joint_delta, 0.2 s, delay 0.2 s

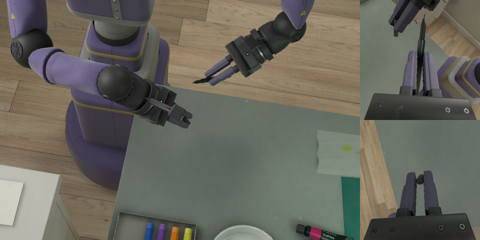R joints 56 -7 -60 86 -120 69 1, 316 214 116, -5 73 -68, 93 -21 -30, 10. L joints 6 131 -65 127 41 54 -152, 233 259 159, 51 -73 -46, -77 -62 14, 8. Torso joints 293. Camera 790 234 1076, -44 -3 -90, -15 99 5

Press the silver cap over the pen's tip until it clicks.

R478538606590630526544490 L500500500499500500500492
